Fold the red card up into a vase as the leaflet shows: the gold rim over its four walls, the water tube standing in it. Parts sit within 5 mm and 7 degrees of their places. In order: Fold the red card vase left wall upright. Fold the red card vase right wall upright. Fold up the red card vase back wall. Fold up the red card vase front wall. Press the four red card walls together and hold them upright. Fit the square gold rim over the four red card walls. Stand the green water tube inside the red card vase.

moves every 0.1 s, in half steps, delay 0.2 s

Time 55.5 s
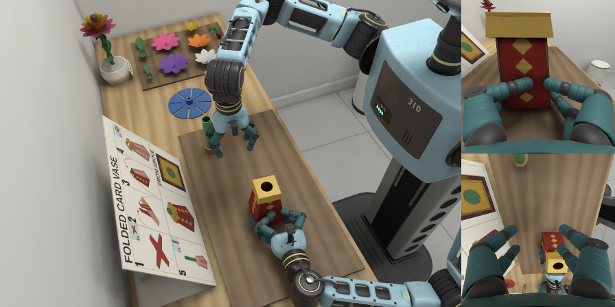C551 R485672398501600499597499523062t519461631i519539631m481540631r481461631e515617469 L515707362479518596598500522012t519514609i519486609m481436630r481527635e603695303

R426512598
R436516585
R452518566
R468516547
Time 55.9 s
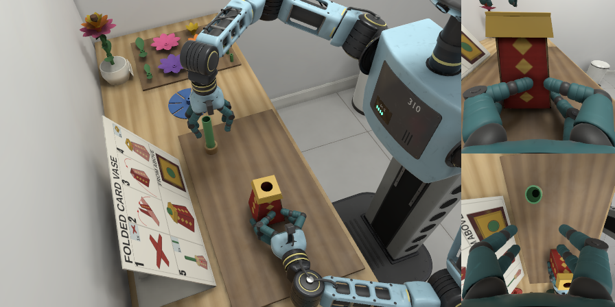C551 R472674416501600499597499523062t519461631i519539631m481540631r481461631e517620477 L515707362479518596598500522012t519514609i519486609m481436630r481527635e603695303

R480510527
R492504513501502502500
hold
R501500502
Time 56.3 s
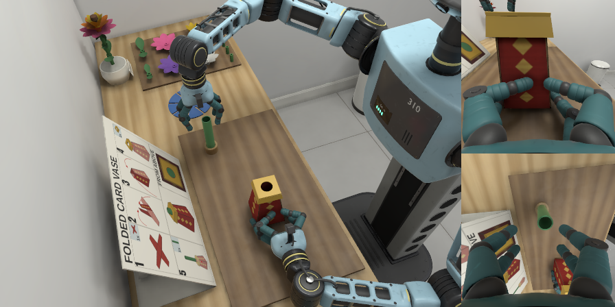C551 R467676422501600500597499523062t519461631i519539631m481540631r481461631e518622479 L515707362479518596598500522012t519514609i519486609m481436630r481527635e603695303

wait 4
R503498498
hold
hold
hold
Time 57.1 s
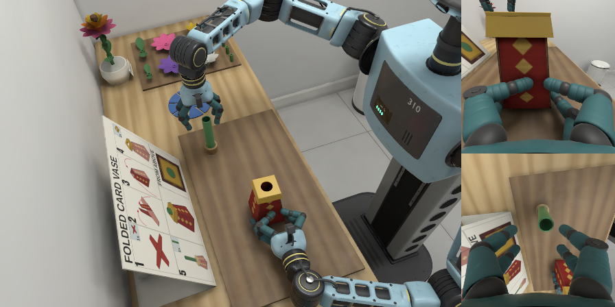C551 R467676422500600500598500522062t519461631i519539631m481540631r481461631e518622479 L515707362479518596598500522012t519514609i519486609m481436630r481527635e603695303

R515500504
R525500506
R522498506
R512498503
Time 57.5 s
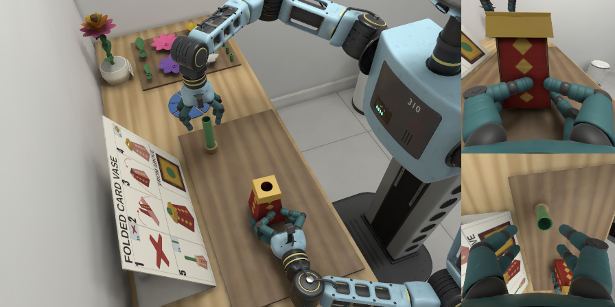C551 R469676422500600500598500522062t519461631i519539631m481540631r481461631e519622481 L515707362479518596598500522012t519514609i519486609m481436630r481527635e603695303

hold
hold
R503508500t500506500i500494500m500494500r500506500
R503518500t500512500i500488500m500488500r500512500
R501526502t500512500i500488500m500488500r500512500
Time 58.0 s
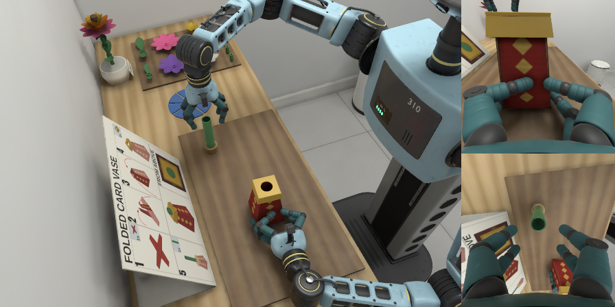C551 R470676423500600500598500522062t519461631i519539631m481539631r481461631e519622482 L515707362479518596598500522012t519514609i519486609m481436630r481527635e603695303

R501526502t500512500i500488500m500488500r500512500
R503520500t500512500i500488500m500488500r500512500
R502512499t500512500i500487500m500487500r500512500
R502506499t500501500i500496499m500496499r500503499
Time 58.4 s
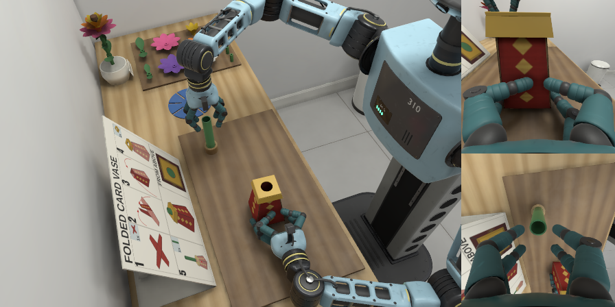C551 R470681423500600500598500522035t519475631i519526631m481526631r481474631e519624482 L515707362479518596598500522012t519514609i519486609m481436630r481527635e603695303

Rt500504499i500492498m500493498r500507498
Rt500504498i500492497
Rt500507498i500492498m500494498r500507498
hold
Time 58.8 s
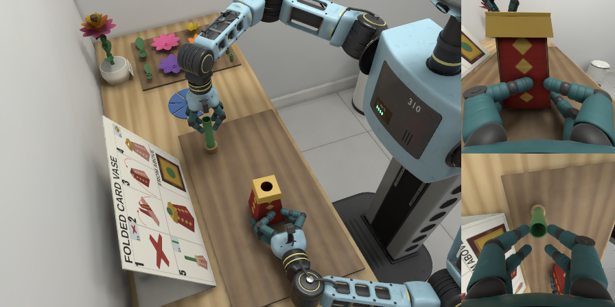C551 R470682423500600500598500522024t519480631i519520631m481517630r481483630e519624482 L515707362479518596598500522012t519514609i519486609m481436630r481527635e603695303

Lm500494498r500509500
Rt500505499r500501500 Lm500487494r500517500
Lm500484492r500517500
Lm500488494r500516499
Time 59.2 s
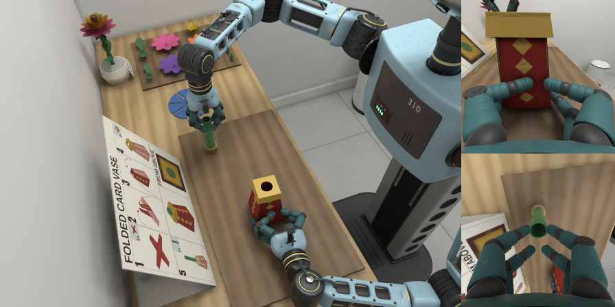C551 R470682423500600500598500522023t519481631i519520631m481513629r481488629e519624482 L515707362479518596598500522012t519514609i519486609m481434629r481529635e603695303

Lm500497499r500508497
Lm500502502r500506497
Lm500503503r500505497
Lm500501502r500501498
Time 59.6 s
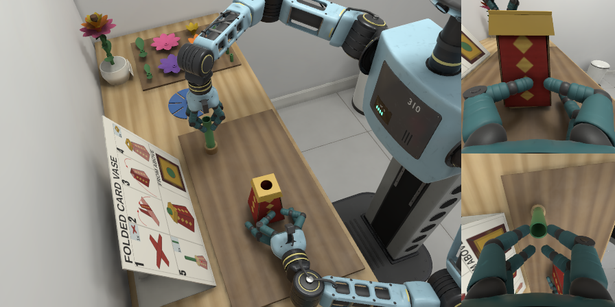C551 R470682423500600500598500522023t519481631i519520631m481513629r481488629e519624482 L515707362479518596598500522012t519514609i519486609m481421624r481546634e603695303

hold
hold
R503472500e502484496 L502498496497498502500r500500499
R504444499 L502498493492496503500
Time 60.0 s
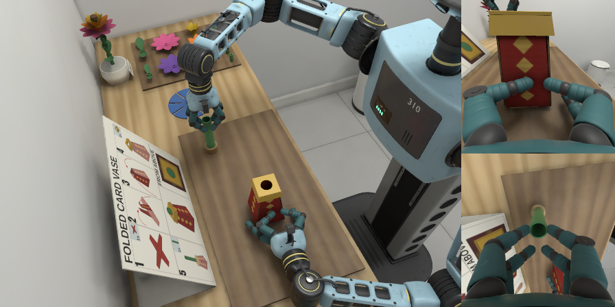C551 R470682423500600500598500522023t519481631i519520631m481513629r481488629e519624482 L515707362479518596598500522012t519514609i519486609m481423626r481548632e603695303

R512414486 L504498489488496501500
R524402469 L506498485486498498500r500499500
R541408444 L507500480482500496500
R553422423e494460455 L506500475478500497500
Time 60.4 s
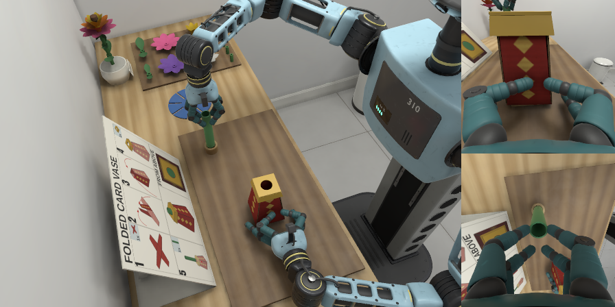C551 R472669421500600500598500522023t519481631i519520631m481513629r481488629e519619481 L515707361477524594597502523012t519514609i519486609m481423626r481548631e604694301

R561436412e492460446 L509496468472500493500
R565444406e493462440 L511490462466500491500
R569450406e495466436 L511476454458496484500
R569450406e497466432 L508462447454492475500
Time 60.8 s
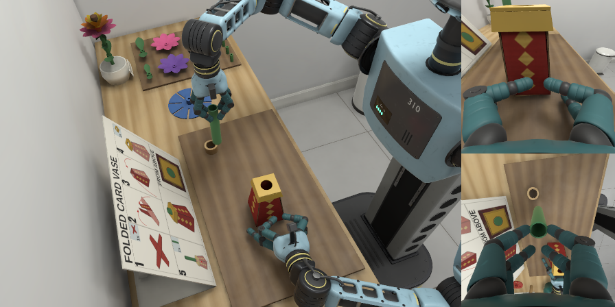C551 R480658408500600500598500522023t519481631i519520631m481513629r481488629e518612472 L516707356478537590597502523012t519514609i519486609m481423626r481547631e604690295

R569452406e499466426 L503446448453486468500
R568454404e503468423 L500438453458482464500
R569462401e506472418 L498438461466480468500
R568472404e508478417 L496446468472482473500
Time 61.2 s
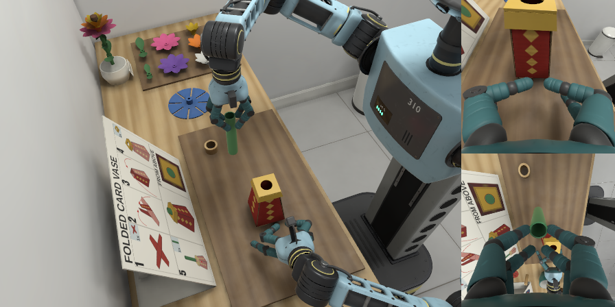C551 R492649391500600501598500522023t519481631i519520631m481513629r481488629e518606460 L517700347481563575595494529012t519514609i519486609m481423626r481547631e599680286

R566484411e510486423 L497460480480486480500
R557494422e509492431 L498472487488490487500
R546500438e508496444 L501484494492494493500
R534502452e506498455
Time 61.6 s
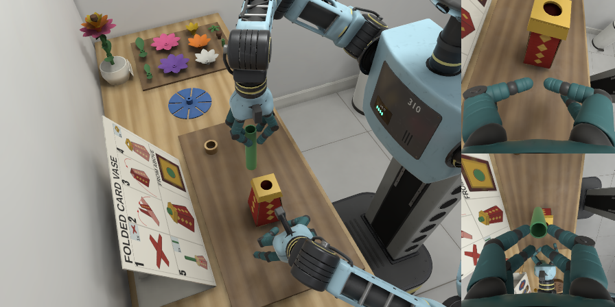C551 R505644372500600501598500522023t519481631i519520631m481513629r481488629e520602445 L516691340485578561589484542012t519514609i519486609m481423626r481547631e593674284

R526504468
R517502480
hold
hold
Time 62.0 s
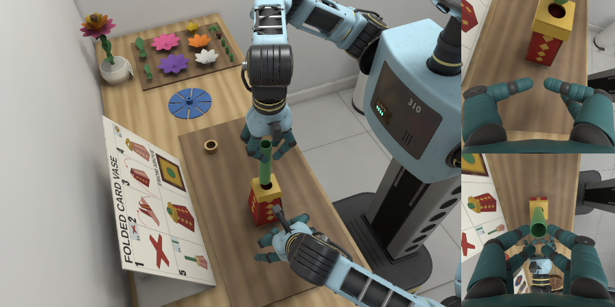C551 R510645364500600501598500522023t519481631i519520631m481513629r481488629e521602439 L516691340485579560589484543012t519514609i519486609m481423626r481547631e593673284

hold
hold
hold
hold
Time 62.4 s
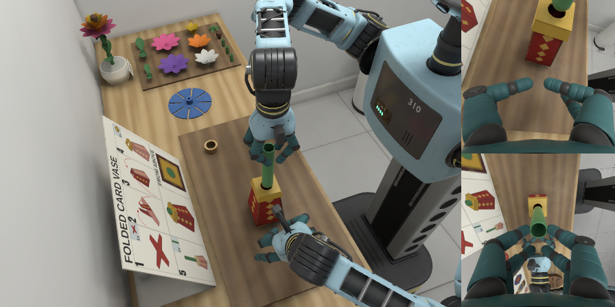C551 R510645364500600500598500522023t519481631i519520631m481513629r481488629e521602439 L516691340485579560589484543012t519514609i519486609m481423626r481547631e593673284

R501500504 L501500504
hold
hold
R502498503
hold
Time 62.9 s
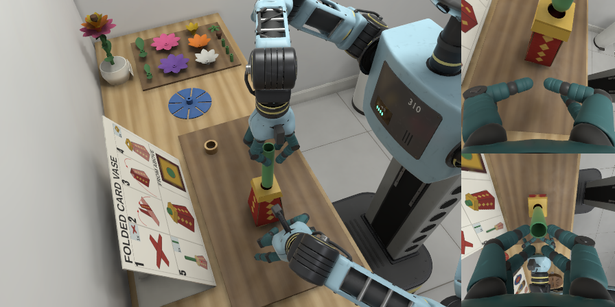C551 R510645364500600500598500522023t519481631i519520631m481513629r481488629e521602439 L516691340485579560589484543012t519514609i519486609m481423626r481547631e593673284

hold
R500506507
R500512510 L501498502
R499516508
